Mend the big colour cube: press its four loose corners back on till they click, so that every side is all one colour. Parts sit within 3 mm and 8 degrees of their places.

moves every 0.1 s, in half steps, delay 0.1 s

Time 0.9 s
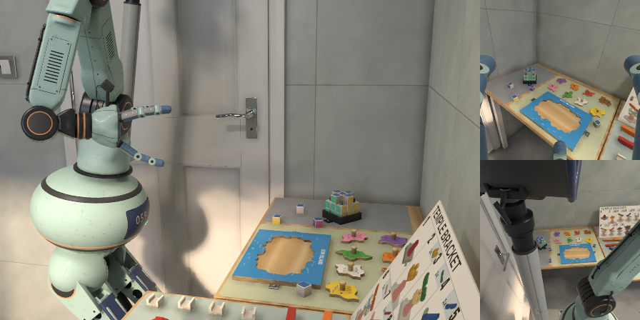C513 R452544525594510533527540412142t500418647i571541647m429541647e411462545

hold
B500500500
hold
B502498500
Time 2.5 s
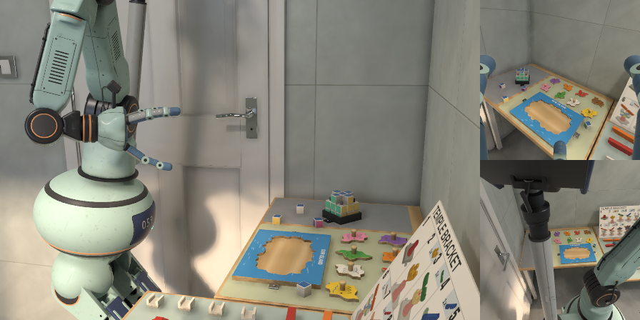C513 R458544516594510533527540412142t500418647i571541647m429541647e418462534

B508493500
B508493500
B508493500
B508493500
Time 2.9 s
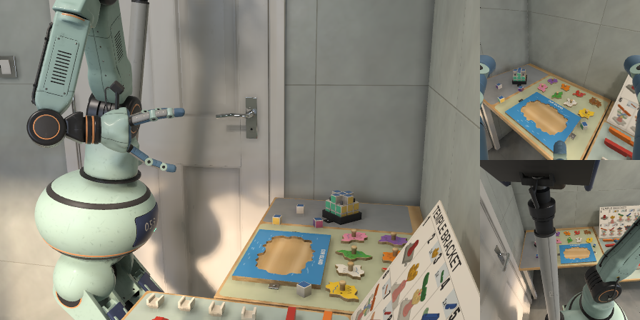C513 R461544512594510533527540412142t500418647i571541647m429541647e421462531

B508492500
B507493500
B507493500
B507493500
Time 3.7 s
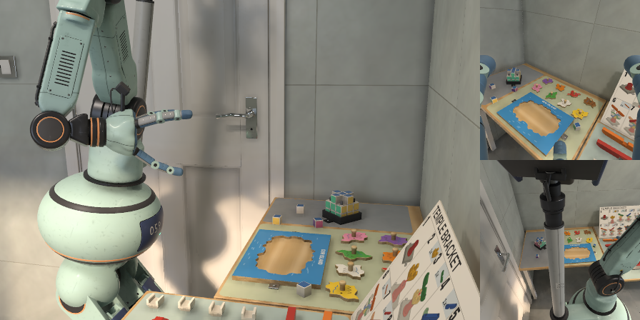C513 R465544505594510533526540412142t500418647i571541647m429541647e425462524

B505495500
B504496500
B503497500
B503497500
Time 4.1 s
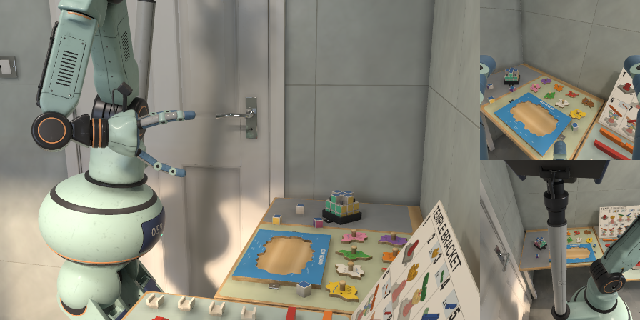C513 R467544502594510533526540412142t500418647i571541647m429541647e427462521

B503497500
hold
hold
hold
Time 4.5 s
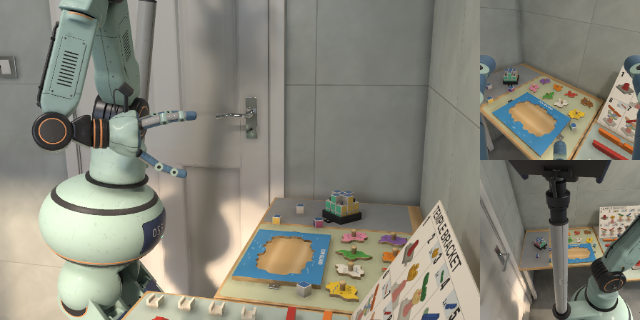C513 R468544501594510533526540412142t500418647i571541647m429541647e428462520

hold
hold
hold
hold
hold
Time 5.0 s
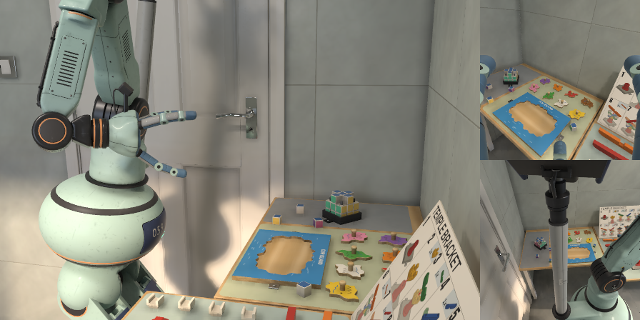C513 R468544502594510533526540412142t500418647i571541647m429541647e428462520

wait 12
R506506501493500504500t500502500i498499500m502499500
R516512499483498509500t500512500i490494500m510494500
R531524500474496515500i490494500
R543536500469496518500t500510500i491495500m509495500
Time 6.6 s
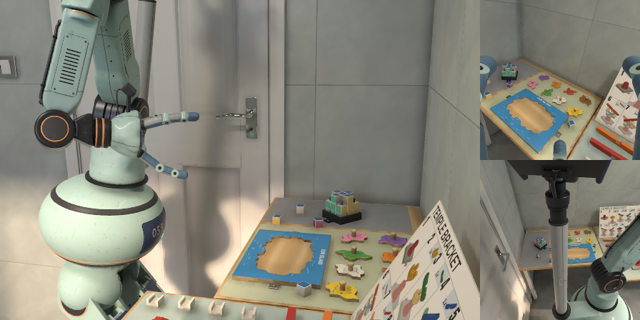C513 R469545501593515533526535410140t500422647i568539647m432539647e429461522

R553542500465494519500t500507499i491495499m509495499
R557546499465492521500t500506500i491495500m509495500
R555546499467492521500t500505500i491495500m509495500
R555546497467490521500t500506500i490494500m510494500
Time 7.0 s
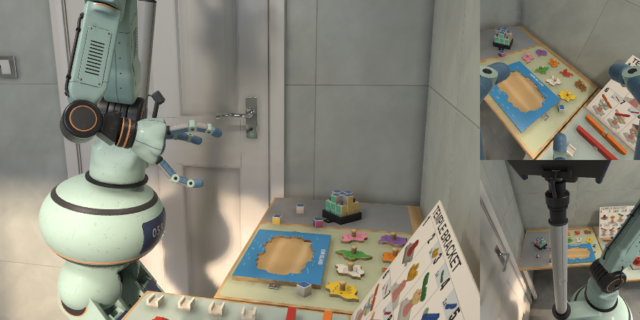C513 R480555501588536531527516405113t500434647i555532647m445532647e436459527

R555546497467488521500t500507500i490494500m510494500
R557548499469488520500t500508500i490494500m510494500
R557548499469488520500t500508500i490494500m510494500
R557548499470486522500t500508500i490495500m510494500
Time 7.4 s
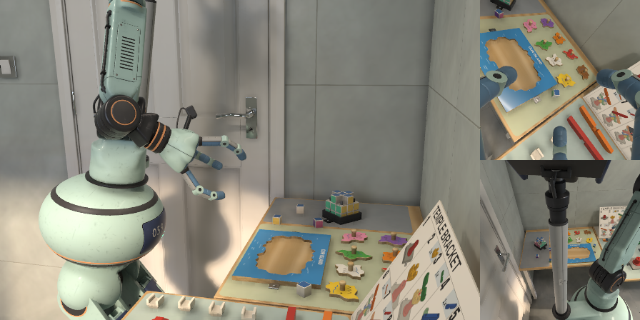C513 R491566501579555528535499406091t500442647i544525647m456525647e442459531

R557546499470484522500t500508500i496498500m504498500
R557548501472482522500t500508500i496498500m504498500
R557548499472482522500t500511500
R557548499474480523500t500507499i489493497m512493497
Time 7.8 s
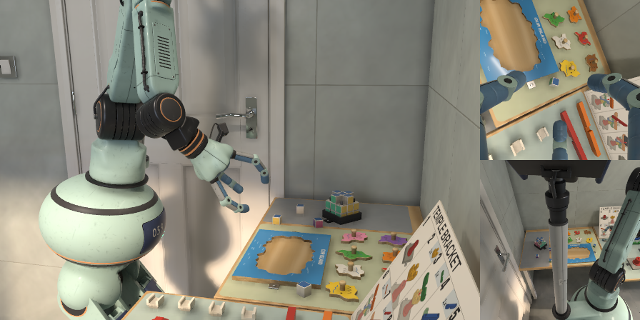C513 R503577500565572524548486413072t500452647i536521647m464521647e449460533

R557548501476480523500t500504500i499499500m501499500
R557548501476480523500t500508499i491494498m509495498
R555548501478478523500t500502500i504503501m495503501
R557550501478476525500
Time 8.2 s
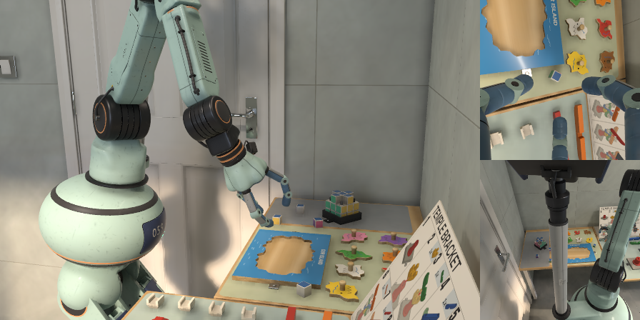C513 R517589499545587517565480427055t500462646i529517646m471517646e461465533

R555552499478476525500
R551552500480476524500
R547554499482476524500
R543558500482476524500i501500500
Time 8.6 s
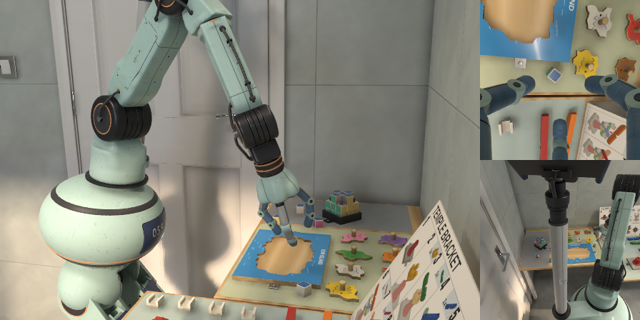C513 R527599499528595511579483442062t500461646i534520646m466520646e471472531

R536560499485476525500
R529556501487476527500
R518542500488478523500
R510526500491484516500
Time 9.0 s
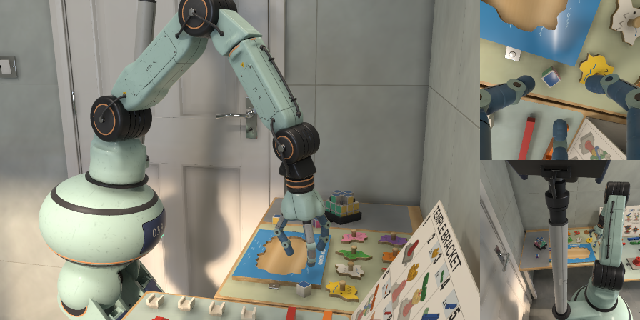C513 R535613499506600503592496460063t500461646i534520646m466520646e486485530

R502512500496492509500
hold
hold
hold
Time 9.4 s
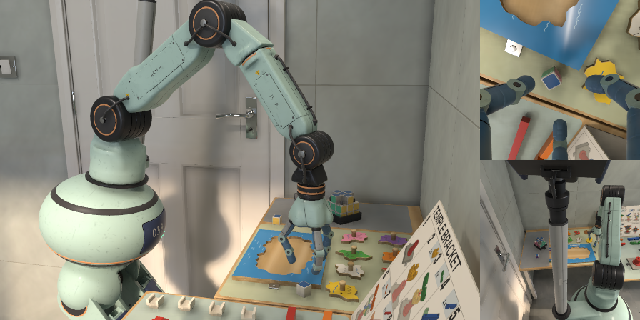C513 R536615498500600500594500465063t500461646i534520646m466520646e488487531

R498510502t500504500i496498500m504498500
R499520504
R499530504t500504500i496498500m504498500
R498534502t500504500i496498500m504498500
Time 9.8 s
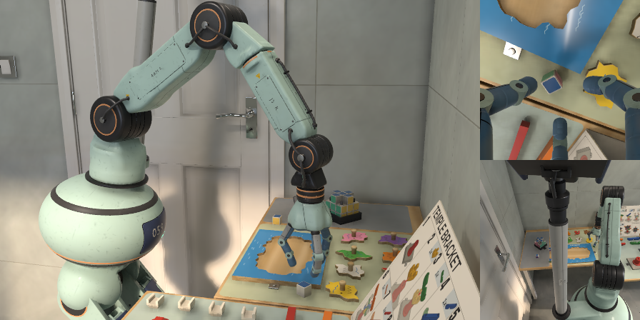C513 R535618499500600500594500465056t500464646i531518646m468518646e489488530

R498534500t500504500i496498500m504498500
R498532500t500504500i496498500m504498500
R498526500t500504500i496498500m504497500
R500520500t500504500i496498500m504497500
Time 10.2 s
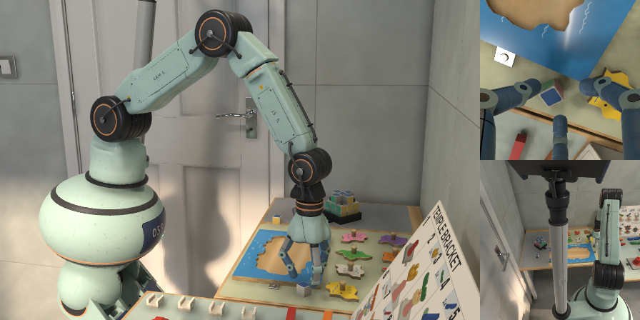C513 R535625499500600500594500465047t500469646i527516646m473516646e491493529

R502512500t500504500i496498500m504498500
R500508500t500504500i496497500m504498500
R500504500t500504500i496497500m504498500
R500502500t500504500i496497500m504498500
